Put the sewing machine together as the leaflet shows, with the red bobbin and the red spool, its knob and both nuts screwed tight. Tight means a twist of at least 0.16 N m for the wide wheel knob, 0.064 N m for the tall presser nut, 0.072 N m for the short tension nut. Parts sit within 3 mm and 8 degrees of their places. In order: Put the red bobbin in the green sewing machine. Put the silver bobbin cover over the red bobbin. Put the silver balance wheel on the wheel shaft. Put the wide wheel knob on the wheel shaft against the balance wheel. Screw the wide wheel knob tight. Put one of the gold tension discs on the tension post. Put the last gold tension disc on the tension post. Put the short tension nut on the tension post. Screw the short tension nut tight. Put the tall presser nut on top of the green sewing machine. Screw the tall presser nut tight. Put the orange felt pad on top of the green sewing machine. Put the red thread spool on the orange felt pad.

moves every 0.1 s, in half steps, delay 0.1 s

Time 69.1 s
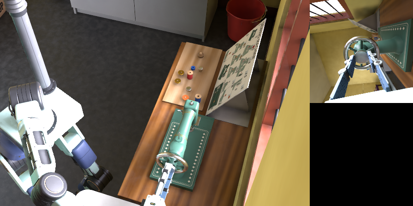C553 R502842431531500595504600499040e409800394

R501500501532498601500
R500500500533498599500
R500500500532500601500
R501500501530500599500
R501502501532500598500
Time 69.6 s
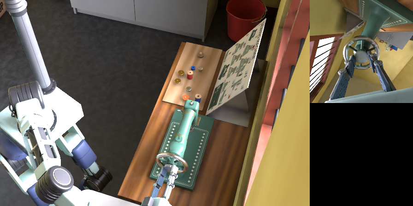C553 R503842431531500595423558525040e415793396

R501502501533500599500e517486508
R500502500532498598500
R500502500532498598500
R500502500532500598500
R500502500532498598500
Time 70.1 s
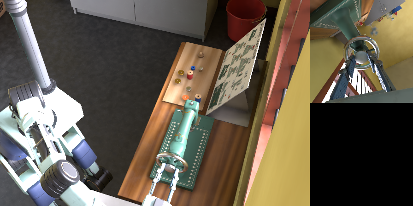C553 R503842431531500595411465530040e420788399

R501502501532498598500
R500502500532500601500
R500500500532500598500
R500500500530498594500
R500500500518498557500
